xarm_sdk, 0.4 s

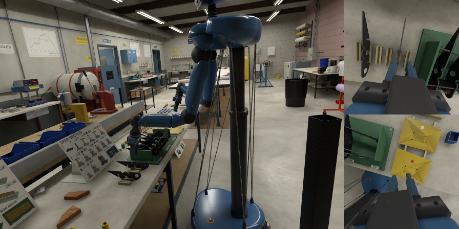R 423 -350 1002, 31 15 -94, 43 -90 0, 26. L 526 336 888, 21 0 -98, 0 -100 0, 26. Base. Camera -81 1411 1434, 28 -93 -25, -96 -27 -9
right.set_servo_cartesian([423.0, -350.1, 1002.5, -179.9, -19.9, 25.4])
right.set_gripper_position(234)
left.set_servo_cartesian([525.6, 336.2, 888.2, -179.9, -12.1, 0.1])
left.set_gripper_position(231)
base.move(0.0, 0.0, 0.0)

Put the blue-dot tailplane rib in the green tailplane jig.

right.set_servo_cartesian([423.1, -349.8, 1002.5, -179.9, -19.9, 25.4])
left.set_servo_cartesian([526.1, 344.2, 855.3, -179.9, -12.1, 0.1])
base.move(0.0, 0.2, 0.0)
